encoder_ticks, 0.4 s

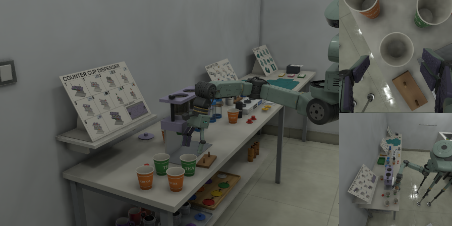R joints 28 93 -80 106 -88 82 15, 690 275 119, 13 28 -95, 90 -43 -1, 90. Torso joints 607. Base. Camera 47 1440 682, 52 -80 -29, -85 -53 -4
2363,3112,1142,3258,1047,2976,2219,90,607,0,0,2048

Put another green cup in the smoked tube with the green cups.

2352,3103,1126,3248,1032,2964,2217,90,607,0,0,2048
